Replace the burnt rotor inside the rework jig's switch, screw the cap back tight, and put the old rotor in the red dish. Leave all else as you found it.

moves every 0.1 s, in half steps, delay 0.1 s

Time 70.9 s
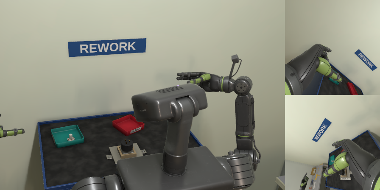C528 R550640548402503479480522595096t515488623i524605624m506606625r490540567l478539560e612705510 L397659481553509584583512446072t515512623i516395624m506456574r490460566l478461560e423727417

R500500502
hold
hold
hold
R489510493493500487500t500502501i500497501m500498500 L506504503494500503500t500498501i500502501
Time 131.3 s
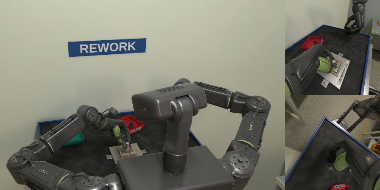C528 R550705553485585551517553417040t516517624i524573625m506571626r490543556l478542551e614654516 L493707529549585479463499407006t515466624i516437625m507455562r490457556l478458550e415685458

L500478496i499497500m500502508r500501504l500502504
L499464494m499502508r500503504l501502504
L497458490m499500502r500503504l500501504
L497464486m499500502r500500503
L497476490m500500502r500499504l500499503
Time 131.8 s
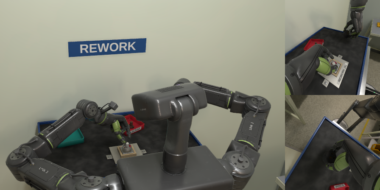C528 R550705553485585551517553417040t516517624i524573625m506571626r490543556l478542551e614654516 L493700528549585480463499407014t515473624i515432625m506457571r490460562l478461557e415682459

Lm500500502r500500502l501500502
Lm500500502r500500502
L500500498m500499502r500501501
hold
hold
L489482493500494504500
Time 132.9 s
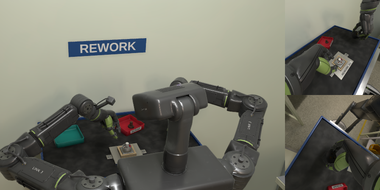C528 R545704551486587546517548414040t516517624i524573625m506571626r490543556l478542551e610653518 L481693525545589493488498401014t515473624i515432625m506456574r490460566l479461559e408675450

R407478462472500497500 L400490469505432510500e470482431
R409478462472498497500 L402492468507432505500e477486434
R411478461472498497500 L404492468508432501500
R409476462472498497500 L406490468510432497500
R409480462472498497500 L406492470511434493500
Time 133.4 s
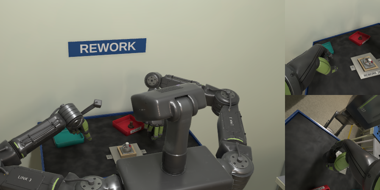C528 R520698540488597521520524405040t515517624i524573625m506571626r490543556l478542551e584652524 L453691517533591525551505414014t515473624i515432625m506456574r490460566l479461559e399669429

R412482463472500499500e396506489 L404494470513434489500
R428502470478500498500 L404494470514436484500
R449518477486498500500 L410492471516440482500
R472528487 L429494476514452484500
R491526493 L452494483511466489500
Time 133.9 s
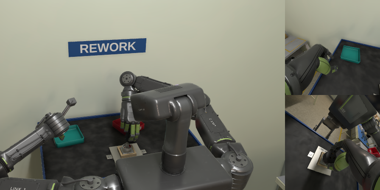C528 R497699530490599498522500402040t515517624i524573625m506571626r490543556l478542551e558657522 L423689509519581555593503464014t515473624i515432625m506456574r490460566l479461559e397670411

R502516498 L477496490505480493500
hold
hold
hold
hold
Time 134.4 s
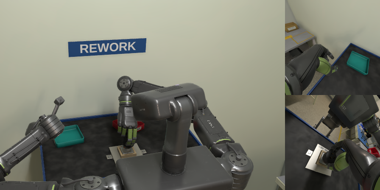C528 R497702530490599498522500402040t515517624i524573625m506571626r490543556l478542551e558658522 L418689508515579560597500476014t515473624i515432625m506456574r490460566l479461559e397670410

hold
hold
R506498499 L506496501
hold
hold
R504498498
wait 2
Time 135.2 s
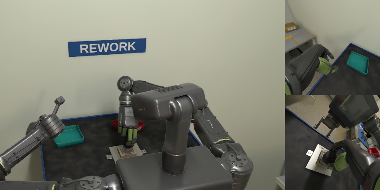C528 R497702530490599498522501402040t515517624i524573625m506571626r490543556l478542551e558658522 L418689508515579560597500476014t515473624i515432625m506456574r490460566l479461559e397670410

R502500498
R502506496
R502508496
R502506498
R500504498
R496502496500502498500
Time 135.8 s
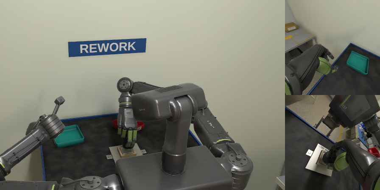C528 R497703530490599498522501402040t515517624i524573625m506571626r490543556l478542551e558659522 L418689508515579560597500476014t515473624i515432625m506456574r490460566l479461559e397670410

R494502497501502492500
R496502496502500484500
R498504496504500485500 L504498498
R502506498503502492500
R504504500502520498500
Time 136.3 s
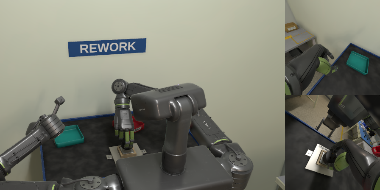C528 R495705529499600500521500402040t515517624i524573625m506571625r490543556l478542551e552659520 L418689508515579560597500476014t515473624i515432625m506456574r490460566l479461559e397670410

R504502500500548500500e536496514
R506502499500574500500
R506502499502594500500
R506502499502604500500t505525494i498487497m500490496e606490517
R506502499502608500500
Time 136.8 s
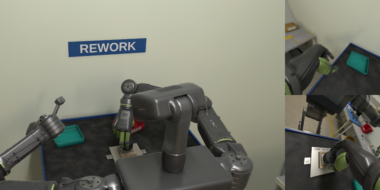C528 R495705530500600500460500408040t513517624i523572625m506571625r490543556l478542551e572658525 L418689508515579560597500476014t515473624i515432625m506456574r490460566l479461559e397670411

R506502499500608502500e600470497
R508502499500606502500
R508502497502600500500
R508502497502590500500e537424474
R508504495500582500500e508400463
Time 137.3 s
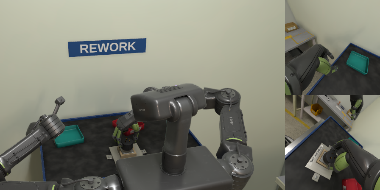C528 R495705530500600500402500481040t514517624i523573625m506572625r490543556l478542551e591644521 L418689508515579560597500476014t515473624i515432625m506456574r490460566l479461559e397671410

R508504495500572500500e483394456
R508504495500564498500t505523495
R510504495500562498500
R510504495502562498500
R510504497502562498500e429430441
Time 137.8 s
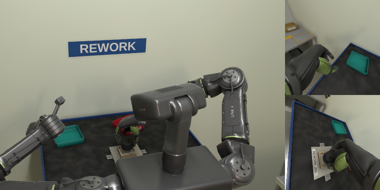C528 R495705530499600500408499538040t515518624i523573625m506572625r490543556l478542551e585622510 L418689508515579560597500476014t515473624i515432625m506456574r490460566l479461559e397671410

R510504495500562498500e453472473
R510504495500568498500e470504501
R508504495500584498500e466528522
R506504495502600498500e454546535 L504496500
R504502496502606500500e440562541
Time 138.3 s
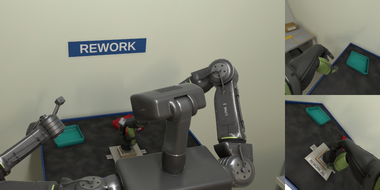C528 R496705530499600500450500587040t517518624i523574625m506572625r490543556l478542551e574615505 L419689508515579560597500476014t515473624i515432625m506456574r490460566l479461559e397671411

R504502496500606500500t500523495i499485497m500490497e434570537
R504502496500606498500
R504500496500606498500
R502500496500606500500e426552504
R500500496500606500500e442590524
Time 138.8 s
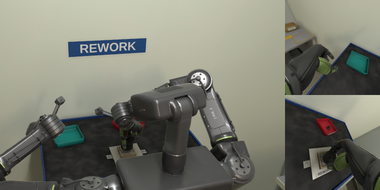C528 R496705530499600500546500589040t516517624i524573625m506571625r490543556l478542551e555628510 L418689508515579560597500476014t515473624i515432625m506456574r490460566l479461559e397671411

R502498496500604500500e450600524
R502500498500598500500e452560501
R502500498500582500500e458516484
R502498498500560500500e470500483
R502498498500530500500t505524495
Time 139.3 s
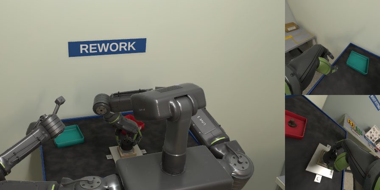C528 R496705529500600500599500512040t514517624i524573625m506572625r490543556l478542551e542644511 L418689508515579560597500476014t515473624i515432625m506456574r490460566l479461559e397671411

hold
R504498500
hold
Rt502515498i498492499m500494499
R502498502500496500500t500503500i500499500m500499500
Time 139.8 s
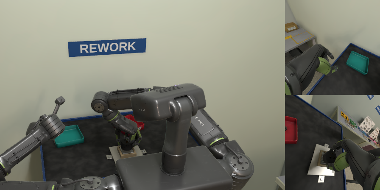C528 R496705529500600500600500504040t515517624i524573625m506571625r490543556l478542551e541644511 L418689508515579560597500476014t515473624i515432625m506456574r490460566l479461559e397671411

R502496502500486500500t500498500i500502500m500502500
R504498502500462500500t500496500i500504500m500504500e513502509
R504498500500436500500e528514521
R502498500500414500500
R502498498500402502500t500500499i500502500m500502500r500499501l500499501e545458505
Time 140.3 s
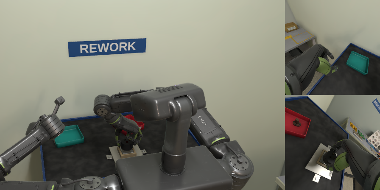C528 R496705530500600500592500540048t515513624i524577626m506576625r490543556l478542551e545645513 L418689508515579560597500476014t515473624i515432625m506456574r490460566l479461559e397671411

R504498498500398500500t500501500m500502500r500500503l500500503e554444500
R506498497498396498500t500502500m500502500r500499504l500499504
R504498498498396498500r500497505l501498506
R502498498498396500500r500498506
R502498498498396500500t500501500r500500504l500499502
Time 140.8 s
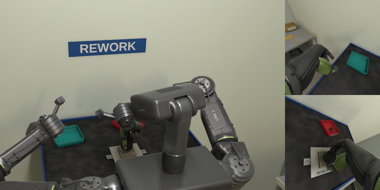C528 R496705530500600500517500599049t515514624i524578626m506578625r490541561l478540556e562637517 L418689508515579560597500476014t515473624i515432625m506456574r490460566l479461559e397671411

R504500498498396500500r500500503l500500502
R504500498498396500500r500500502e596526514
R502498498498398502500
R502498498498408502500
R502498498498414500500e549532505
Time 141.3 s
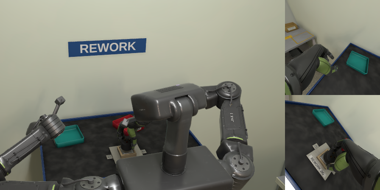C528 R496705529500600500422500563049t515515624i524579626m506579625r490541565l478540559e590645521 L419689508515579560597500476014t515473624i515432625m506456574r490460566l479461559e397671410

R502498498500418500500r500499501l501499501
R502498500500422502500
R504498500498424502500
R504498500498422500500
R502498500500420500500
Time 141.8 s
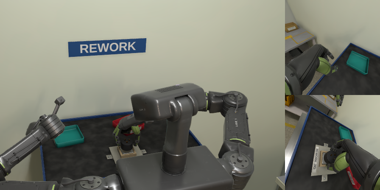C528 R496705530500600500400500494048t515515624i524579626m506579625r490540566l479539560e594656523 L418689508515579560597500476014t515473624i515432625m506456574r490460566l479461559e397670410

R502498498500414500500
R502498498500404500500
R502498498500396502500
R502498500500394502500e403510498
R502498500502394500500
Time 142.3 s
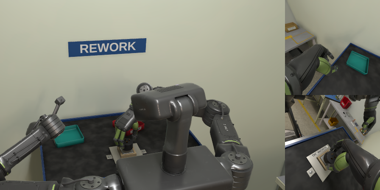C528 R496705530500600499444499417048t515515624i524579626m506578625r490540566l479539560e575665526 L418689508515579560597500476014t515473624i515432625m506456574r490460566l479461559e397671410

R502496500502394500500
R504498500502404498500e395490477
R504498500502422498500e421474474
R504498500502448500500
R504498500502476500500
